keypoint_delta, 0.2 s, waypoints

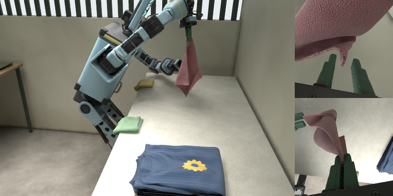R 249 299 1516, 10 95 -29, 44 -30 -84, 3. L 286 512 1610, 47 -18 -86, 63 75 19, 28. Base. Camera 1540, 0 41 91, 100 0 0

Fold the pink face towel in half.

R500500500502498496498501504 L506498489499500499499500499 B500500500
